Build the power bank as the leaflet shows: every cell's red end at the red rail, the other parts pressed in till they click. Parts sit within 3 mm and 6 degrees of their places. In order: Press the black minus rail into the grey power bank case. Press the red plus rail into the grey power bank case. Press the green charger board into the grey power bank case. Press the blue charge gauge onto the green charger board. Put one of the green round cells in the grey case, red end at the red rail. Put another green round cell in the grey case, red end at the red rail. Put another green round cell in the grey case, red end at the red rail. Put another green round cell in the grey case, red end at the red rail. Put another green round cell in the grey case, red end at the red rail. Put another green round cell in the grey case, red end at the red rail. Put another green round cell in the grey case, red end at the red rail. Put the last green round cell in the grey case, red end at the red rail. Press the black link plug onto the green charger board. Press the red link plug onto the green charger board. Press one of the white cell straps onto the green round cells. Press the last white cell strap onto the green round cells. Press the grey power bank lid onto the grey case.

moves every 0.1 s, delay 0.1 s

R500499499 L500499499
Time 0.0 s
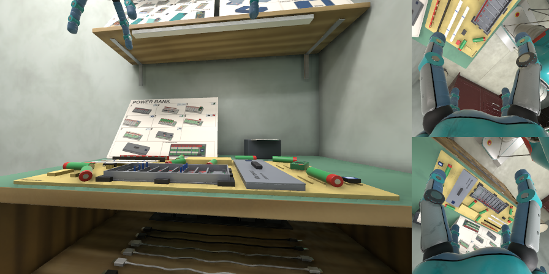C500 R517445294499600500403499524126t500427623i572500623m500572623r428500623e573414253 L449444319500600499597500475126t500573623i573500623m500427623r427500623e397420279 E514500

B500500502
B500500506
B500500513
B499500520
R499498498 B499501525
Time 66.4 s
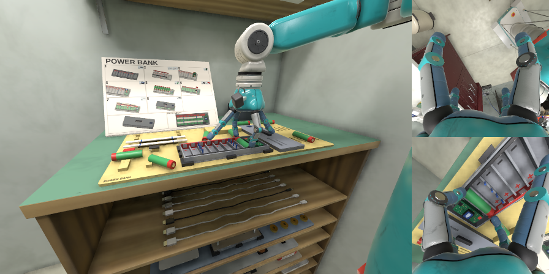C521 R526533347500600500469499595063t500462623i596500609m500538623r408500612e596460341 L397436240501600500574500567126t500573623i573500623m500427623r427500623e399416177 E459521

hold
R501491502500502500500
R502484507500506500500t500496500m500504500
R505485517500514500500
R507489527500522500500m500504500
R509494537500529500500
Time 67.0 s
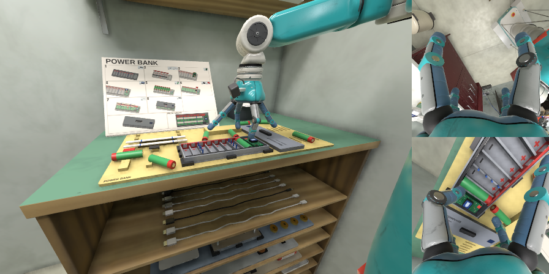C520 R528528352500600500484500599068t500459623i596500609m500541623r408500613e597458340 L397436240501600500574500567126t500573623i573500623m500427623r427500623e399416177 E459521

R511497544500534500500
R512499546500537500500
R512499549501540500500
R512500549501540500500e489503507
R512500549501539500500
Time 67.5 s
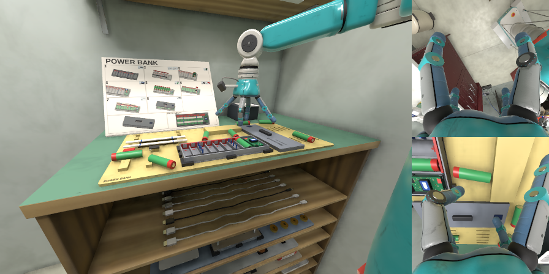C521 R533527377499600500551500586070t500458623i596500609m500542623r408500613e596460341 L397436240501600500574500567126t500573623i573500623m500427623r427500623e399416177 E459521

R511499546501536500500
R511501540500532500500
R509501533501527500500
R507500525501521500500
R504499514501511500500
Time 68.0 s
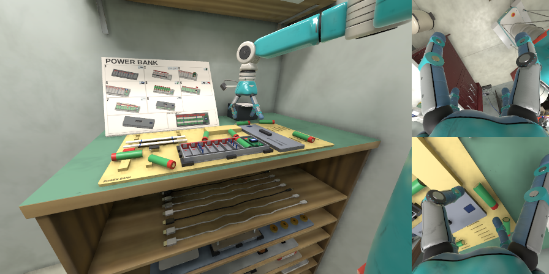C521 R538528399499600500591501542070t500458623i596500609m500542623r408500613e588463346 L397436240501600500574500567126t500573623i573500623m500427623r427500623e399416177 E459521

hold
hold
hold
R500503499
R500507498
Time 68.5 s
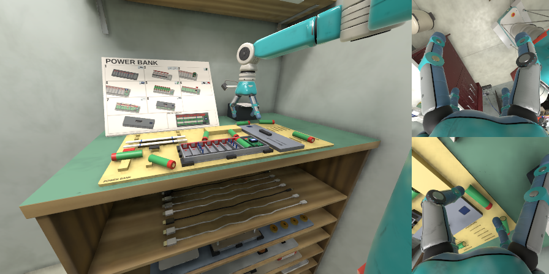C521 R539528402499600501593501536070t500458623i596500609m500542623r408500613e586464347 L397436240501600500574500567126t500573623i573500623m500427623r427500623e399416177 E459521

R500509498500499499500
R501509499
R501507499
R500504499
hold
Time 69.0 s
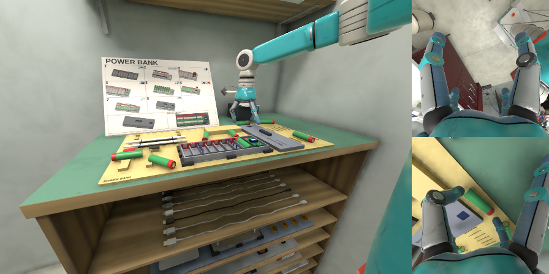C521 R539533401500600501593500537070t500458623i596500609m500542623r408500613e586466347 L397436240501600500574500567126t500573623i573500623m500427623r427500623e399416177 E459521

R500500500
Rt500504500m500496500r495500496
Rt500505500m500495500
Rt500505500m500495500
Rt500506500m500495500
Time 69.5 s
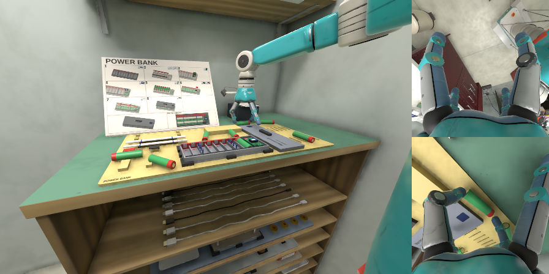C521 R539534401500600501593500537064t500462624i596500609m500539623r405500610e585466347 L397436240501600500574500567126t500573623i573500623m500427623r427500623e399416177 E459521

Rt500506500m500495500
Rt500501500m500495500
Rt500504499m500495499
R501499499t500507498i498500502m500491498r502500502
Ri496500503r504500503
Rt500508498i495500504m500491498r505500504
R500499500t500506499i496500503m500491498r504500503
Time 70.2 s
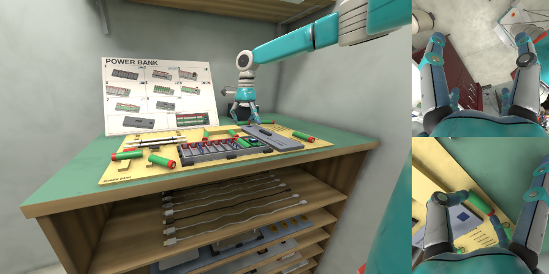C521 R539533401500600501593500537052t500468623i595500610m500533623r406500610e586466347 L397436240501600500574500567126t500573623i573500623m500427623r427500623e399416177 E459521

Rt500506499i495500504m500490498r505500504
R500499499t500507498i495500504m500489497r505500504
Rt500507498i494500504m500487497r506500504
Ri494500504r505500504
R501498500
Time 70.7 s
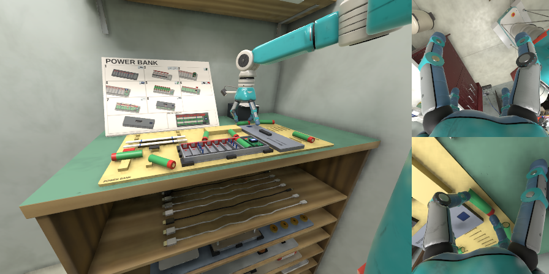C521 R539533401500600501593500537050t500470623i587500616m500533623r413500616e586466347 L397436240501600500574500567126t500573623i573500623m500427623r427500623e399416177 E459521

R501491500i495500503m500487496r504500503
R499483497500499500500r502500501
R496478487500491500500i496500502r500500499
R493478476500482500500
R489483465500473501500
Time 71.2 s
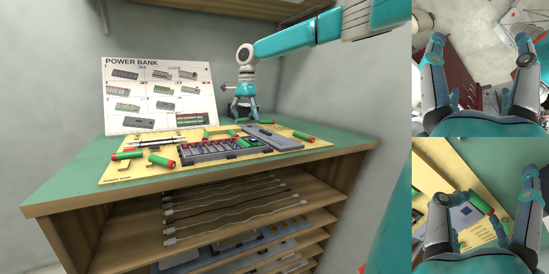C521 R538528399500600501591500542050t500469623i581500620m500532623r419500620e587464346 L397436240501600500574500567126t500573623i573500623m500427623r427500623e399416177 E459521

R487490456500467500500i497500501e514488491
R485496450499462500500e513489491
R483498447499459500500
R483499445499458500500i498500501
R483500445499459500500
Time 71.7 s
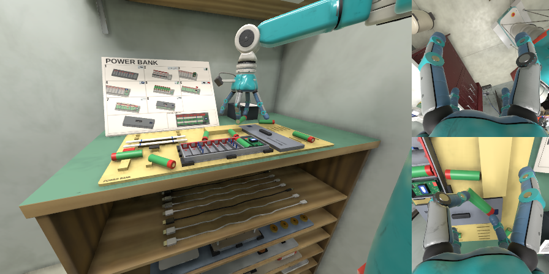C521 R530523375500600501547499588050t500469623i577500621m500532623r420500620e594458342 L397436240501600500574500567126t500573623i573500623m500427623r427500623e399416177 E459521

R484503448499461500500
R486505454499465500500
R488504462499471500500
R491503471499478501500
R496502484500488501500
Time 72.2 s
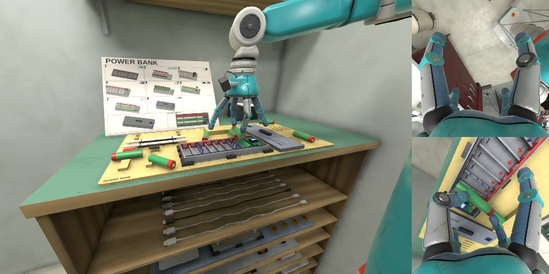C521 R522526349500600500479499598050t500469623i575500622m500532623r420500620e593458342 L397436240501600500574500567126t500573623i573500623m500427623r427500623e399416177 E459521

R499500495
hold
hold
R500503500
R500507500
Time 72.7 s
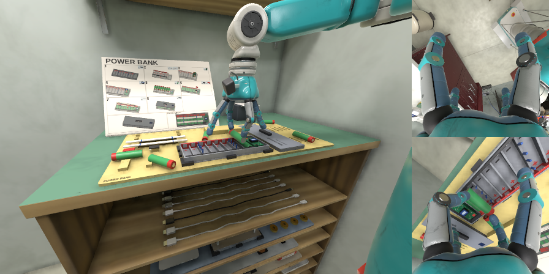C521 R521526345499600500469499595050t500469623i575500622m500532623r420500620e593459343 L397436240501600500574500567126t500573623i573500623m500427623r427500623e399416177 E459521

R500510500
R500510500
R500508500
R500505500
R501502499
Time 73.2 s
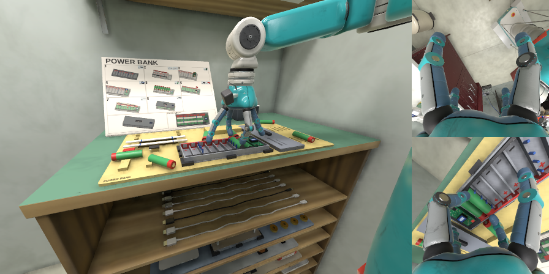C521 R521532345499600500469499595050t500469623i575500622m500532623r420500620e592461344 L397436240501600500574500567126t500573623i573500623m500427623r427500623e399416177 E459521

R501500499
Rt500505499i505500497m500492498
Rt500499500i513500493m500499500r491500494
Rt500495500i516500491m500504500r487500491
Rt500494500m500505500r487500491
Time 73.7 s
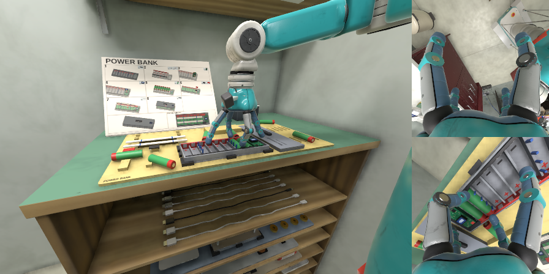C521 R521533345499600500469499595050t500469623i580500620m500532623r419500620e592461344 L397436240501600500574500567126t500573623i573500623m500427623r427500623e399416177 E459521

Rt500494500i509500493r492500494
Rt500497500i506500495
Ri505500496r497500497
Rt500501500r497500497
Rr497500497
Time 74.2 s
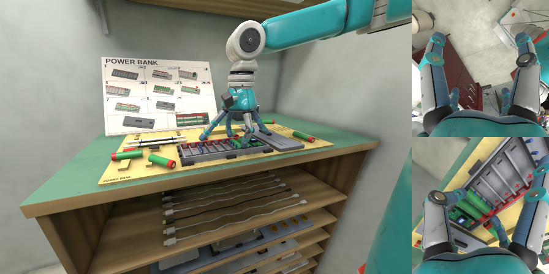C521 R521533345499600500469499595061t500462623i596500609m500537623r407500612e592461344 L397436240501600500574500567126t500573623i573500623m500427623r427500623e399416177 E459521

hold
Rr494500495
hold
R501498500r497500497
R503492501r498500498
R508485502t500495500m500504500
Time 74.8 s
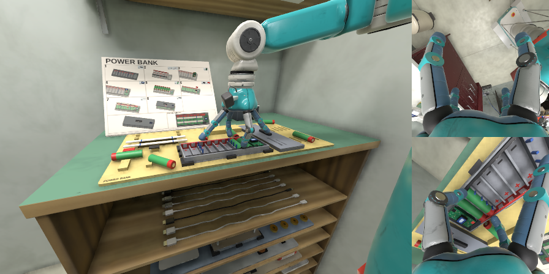C521 R521532345499600500469499595060t500463623i596500609m500537623r405500610e592461344 L397436240501600500574500567126t500573623i573500623m500427623r427500623e399416177 E459521

R518485505t500494500m500505500r497500497
R529489507
R539494510t500498500
R545497513r498500498
R549498514
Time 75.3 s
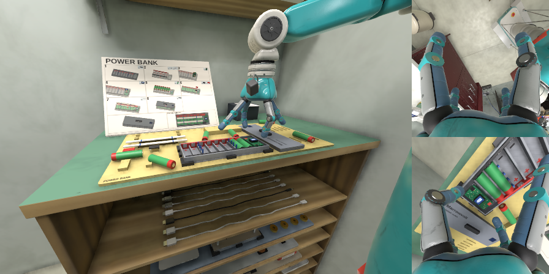C521 R536527350499600501469499595070t500458623i596500609m500541623r405500610e603455336 L397436240501600500574500567126t500573623i573500623m500427623r427500623e399416177 E459521

R552498515
R553499515
R552499515e519488470
R548500514e515492475
R542500512501499501500
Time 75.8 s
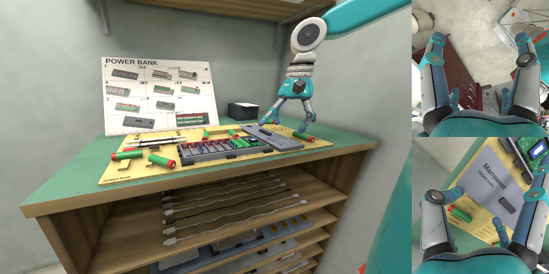C520 R564527358499600501469499595070t500458623i596500609m500542623r406500610e617447319 L397436240501600500574500567126t500573623i573500623m500427623r427500623e399416177 E459521

R535501509
R527500507
R515500505
hold
hold
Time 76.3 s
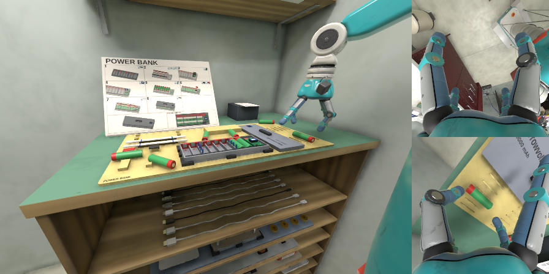C521 R578528363498600501468498595070t500458623i596500609m500542623r406500610e620444311 L397436240501600500574500567126t500573623i573500623m500427623r427500623e399416177 E459521

R500499499
hold
hold
R501503499
R502507499499501500500
R502510499
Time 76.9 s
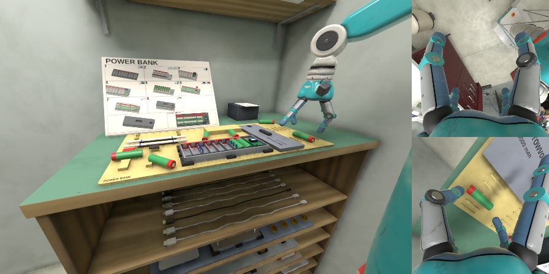C520 R578529362498600501469498595070t500458623i596500609m500542623r406500610e620444311 L397436240501600500574500567126t500573623i573500623m500427623r427500623e399416177 E459521

R501510500
R500508499
R500505500
R500503500
hold
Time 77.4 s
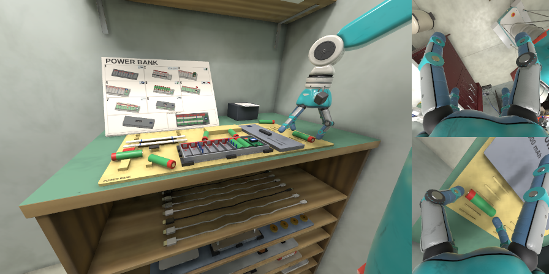C521 R578534363498600500469499595070t500458623i596500609m500542623r406500610e619445313 L397436240501600500574500567126t500573623i573500623m500427623r427500623e399416177 E459521

hold
R500499499t500504500m500496500
Rt500505500m500495500
Rt500505500
Rt500505500m500495500
Rt500505500m500495500
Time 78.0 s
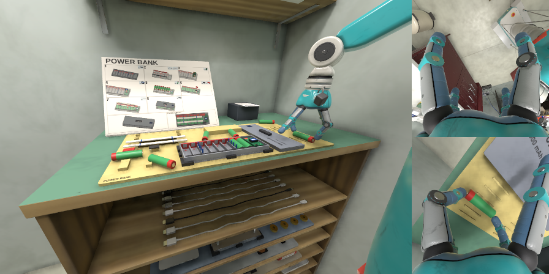C521 R578534362498600500469499595063t500462623i596500609m500538623r406500610e619445314 L397436240501600500574500567126t500573623i573500623m500427623r427500623e399416177 E459521

Rt500501500m500499500
Rt500503499m500494499r499500499
Rt500505499i498500502m500491498r501500500
Ri496500503r502500502
R500498500t500506499i496500504m500491498r502500502
Rt500506499
Rt500506499i496500503m500492499r501500500
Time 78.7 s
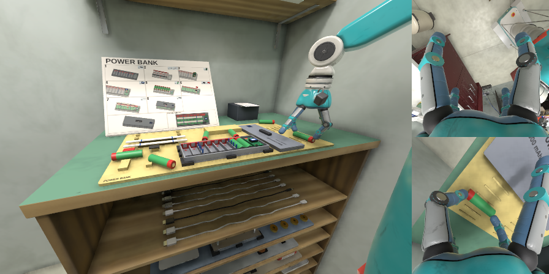C520 R578534363498600501469499595055t500466623i592500612m500534622r409500613e619445314 L397436240501600500574500567126t500573623i573500623m500427623r427500623e399416177 E459521

Rt500505499i496500503m500492499r501500501
Rt500505499i495500503m500491498r502500502
R501500499t500506498i495500504m500489497r506500504
R501499499t500507498i494500504m500488497r504500503
R501492499i494500503r504500503
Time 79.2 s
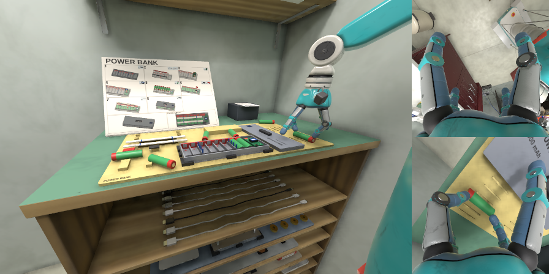C520 R578533363498600501469499595050t500469622i586500616m500532622r413500616e619445313 L397436240501600500574500567126t500573623i573500623m500427623r427500623e399416177 E459521

R499484499500498500500i498500501r504500502
R494479498500492500500i497500501r502500501
R490478497500485500500i496500502
R486484496500479500500r503500502
R483491495501474500500i495500502
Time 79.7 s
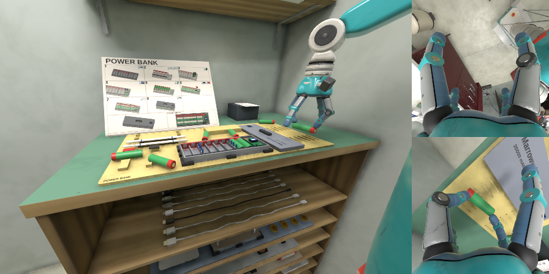C520 R575525362498600500455499589050t500468622i580500620m500532623r417500618e620444311 L397436240501600500574500567126t500573623i573500623m500427623r427500623e399416177 E459521

R479496494501470500500
R477498493500467500500r501500500
R475499492500464500500
R474499492500462500500
R472498491501459500500r502500501
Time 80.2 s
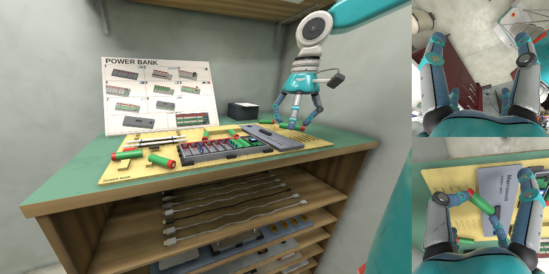C521 R563524358499600500411499546050t500468622i575500622m500532623r420500620e618445316 L397436240501600500574500567126t500573623i573500623m500427623r427500623e399416177 E459521

R471498491501457500500
R470498491500456500500r504500502
R470499491500456500500
R470499491500456501500
R469498490500455500500
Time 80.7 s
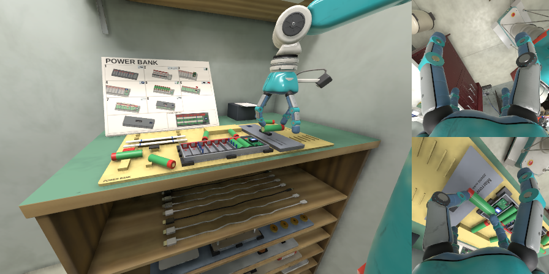C521 R546524353499600500406499466050t500468622i575500622m500532623r423500622e612450325 L397436240501600500574500567126t500573623i573500623m500427623r427500623e399416177 E459521

R469498490501456500500
R471498491501457500500e479508520
R472499492500459500500e479506519
R473498492500460500500e477506518
R475499492500463500500
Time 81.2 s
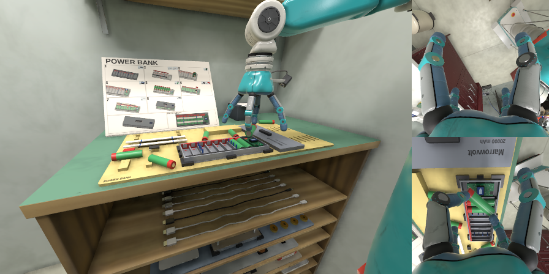C521 R530524348499600500460500408050t500468622i575500622m500532623r424500622e601454336 L397436240501600500574500567126t500573623i573500623m500427623r427500623e399416177 E459521

R477501492500466500500
R480503493500470501500
R482504494500473501500
R485504495500478500500
R488503496501483500500
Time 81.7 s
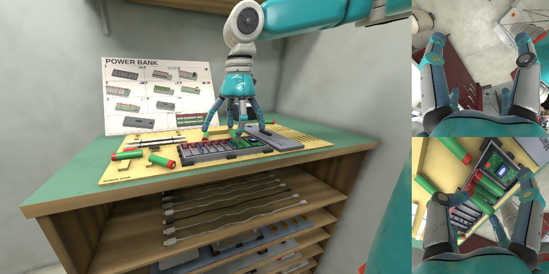C521 R518526344499600500518500402050t500468622i575500622m500532623r424500622e591459344 L397436240501600500574500567126t500573623i573500623m500427623r427500623e399416177 E459521

R494501498501490500500
hold
hold
hold
R500499499
R500501499
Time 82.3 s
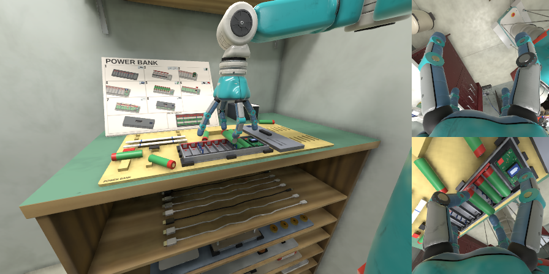C521 R516526343499600501530501405050t500468622i575500622m500532623r424500622e587460346 L397436240501600500574500567126t500573623i573500623m500427623r427500623e399416177 E459521

R500505498499500500500
R500509497
R501511498
R501509499
R500506500
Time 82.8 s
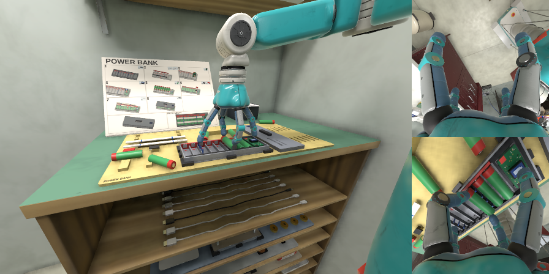C521 R516531343500600500530500405050t500468622i575500622m500532623r424500622e587462346 L397436240501600500574500567126t500573623i573500623m500427623r427500623e399416177 E459521

R500503500
R500501499
R501500499t500506498i502500499m500490497r499500499
Rt500501500i510500495m500496499r491500495
Rt500496500i513500493m500503500r484500490
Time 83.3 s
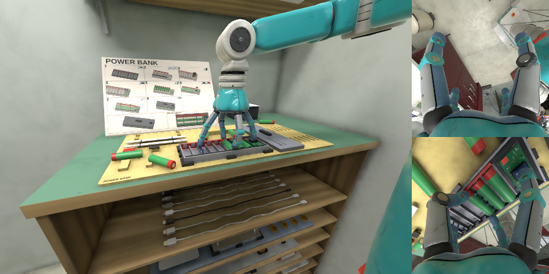C521 R516533343500600500530500405050t500468622i576500621m500532623r423500621e586463346 L397436240501600500574500567126t500573623i573500623m500427623r427500623e399416177 E459521

R500499499t500494501i516500490m500506501
Rt500494501i513500491r489500492
R500499500t500495501r492500494
Rt500496500i505500496r495500496
Rt500499500
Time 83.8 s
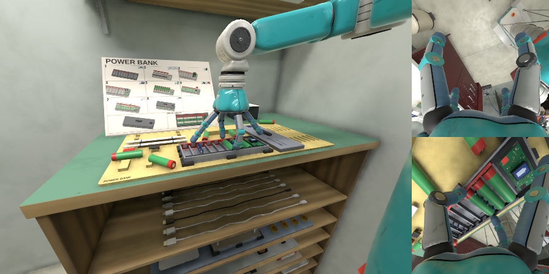C521 R516533343499600500530500405062t500462623i595500609m500537624r405500610e586463346 L397436240501600500574500567126t500573623i573500623m500427623r427500623e399416177 E459521

Rt500501500
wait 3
R502491501500502500500
R505484505500505500500t500496500m500504500
R510484512500510500500m500505500
R516489519500516500500t500496500
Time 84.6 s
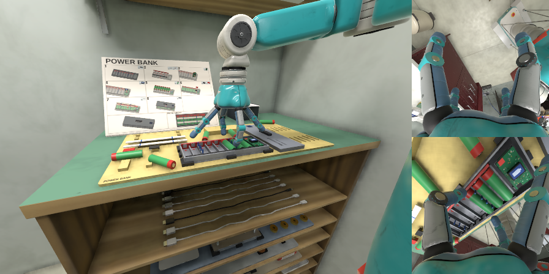C521 R517530344500600500527500404063t500462623i596500609m500538624r404500608e588462346 L397436240501600500574500567126t500573623i573500623m500427623r427500623e399416177 E459521

R521494525500522500500
R524497529500525500500
R526499533501528500500
R529499536501531500500
R531499538500533500500
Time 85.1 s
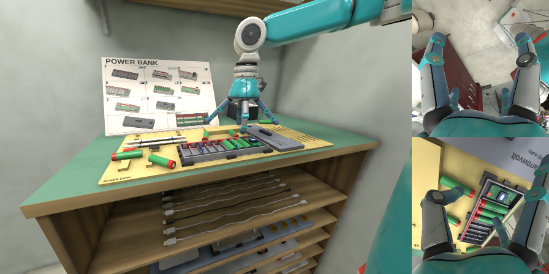C521 R528527358499600500486500401071t500458623i596500609m500542624r404500608e597458341 L397436240501600500574500567126t500573623i573500623m500427623r427500623e399416177 E459521

R532499539500534500500
R533499540500535500500
R533499540501535500500e503497497
R533499540501535500500
R532498540501534500500
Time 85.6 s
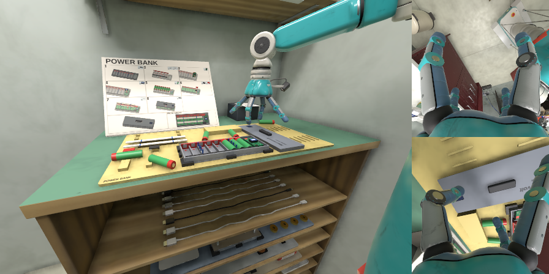C521 R545527380499600500428499431071t500458623i596500609m500542624r404500608e601457337 L397436240501600500574500567126t500573623i573500623m500427623r427500623e399416177 E459521

R530499537500532500500
R528500535500530500500
R525501531500527499500
R523500527500524499500
R518500522500519500500
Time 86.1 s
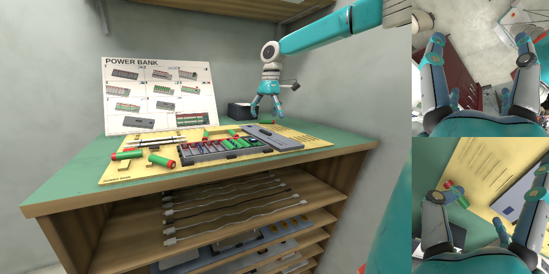C521 R561527401499600501401499483071t500458623i596500609m500542624r404500608e598460340 L397436240501600500574500567126t500573623i573500623m500427623r427500623e399416177 E459521

R514500517501515500500
R508500509501508500500
R503499503
hold
hold
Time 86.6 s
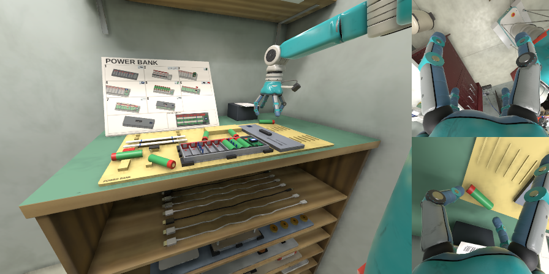C521 R567528408499600501400499506071t500458623i596500609m500542624r404500608e595463342 L397436240501600500574500567126t500573623i573500623m500427623r427500623e399416177 E459521

R500503499
R500508500
R500510500
R500509499
R500507499
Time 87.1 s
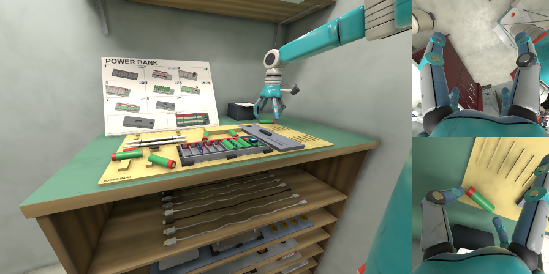C521 R567532409499600501400499505071t500458623i596500609m500542624r404500608e595464343 L397436240501600500574500567126t500573623i573500623m500427623r427500623e399416177 E459521

R500505499
R500502500
R500500500
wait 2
Rt500505500m500495500
hold
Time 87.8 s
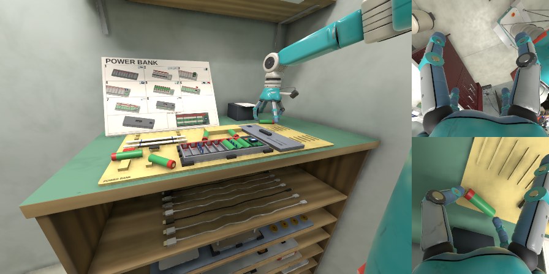C521 R566534409499600501400499505071t500458623i596500609m500542624r404500608e594465343 L397436240501600500574500567126t500573623i573500623m500427623r427500623e399416177 E459521

Rt500505500m500495500
Rt500505500m500495500
Rt500501500m500494500
Rt500502499m500497499
Rt500506499i499500501m500492498r501500501
Rt500508498i497500503m500491497r503500503
Ri495500504m500491498r505500504
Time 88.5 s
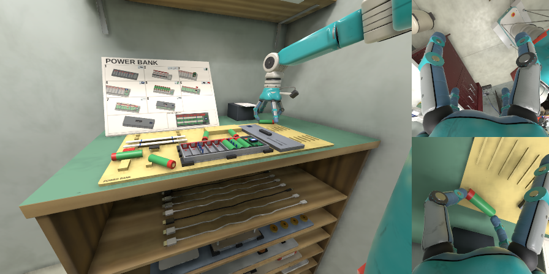C521 R566534409499600501400499505059t500463623i596500609m500536623r404500609e594465343 L397436240501600500574500567126t500573623i573500623m500427623r427500623e399416177 E459521

Rr505500504
R500499499t500506499i497500503m500492499
R501500499i495500504m500492498r505500504
Rt500505499i495500504m500490498r505500504
Rt500506499i495500504m500489497r506500504
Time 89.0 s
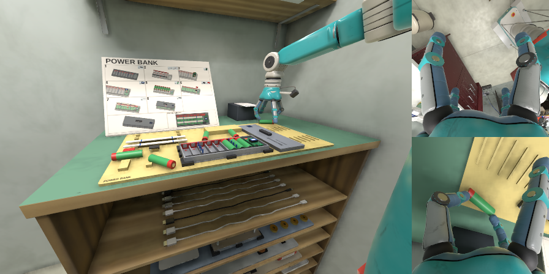C521 R566533409499600501400499505050t500469622i590500614m500532622r410500614e595465343 L397436240501600500574500567126t500573623i573500623m500427623r427500623e399416177 E459521

Rm500488497r503500502
R501496499r502500501
R501488499r504500502
R496481496500496500500e501488497
R490477488500490500500t500507498i499500501r505500503e505487495
